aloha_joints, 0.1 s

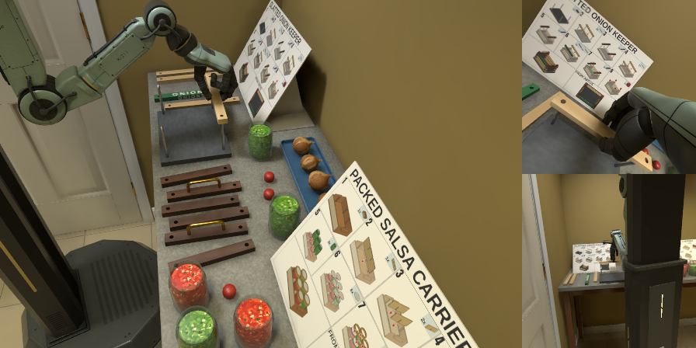R joints 4 -4 127 -7 -87 8, 518 -39 140, -1 -1 -100, 97 -26 0, 20, tips 19 36 148, 31 75 149, 8 76 149, -14 52 68. Torso joints 770. Base. Camera 173 -933 711, 36 64 -68, 88 -47 2
[0.074, -0.071, 2.218, -0.120, -1.514, 0.148, 0.17, 0.019, 0.036, 0.148, 0.031, 0.075, 0.149, 0.008, 0.076, 0.149, -0.014, 0.052, 0.068, 0.770, 0.000, 0.000, 0.000]

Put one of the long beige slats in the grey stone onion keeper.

[0.081, -0.074, 2.211, -0.105, -1.502, 0.128, 0.04, 0.023, 0.064, 0.138, 0.028, 0.061, 0.145, 0.007, 0.063, 0.144, -0.014, 0.051, 0.068, 0.770, 0.000, 0.000, 0.000]
